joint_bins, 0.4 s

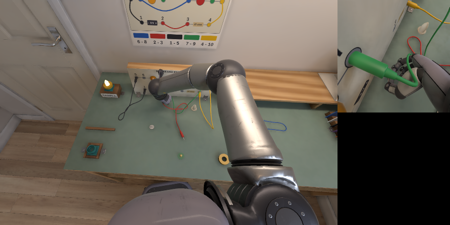R joints 96 10 43 76 86 51 16, 585 -37 41, 57 35 -74, -27 -77 -57, 0, tips 14 29 91, 18 43 92, 5 38 53, -9 36 47. Torso joints 825. Base. Head -8 60. Camera 116 -11 681, 50 -7 -87, -14 -99 0

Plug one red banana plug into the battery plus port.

123 124 130 114 132 130 119 0 128 128 128 128 128 128 128 128 128 128 128 128 128 128 128 128 128 128
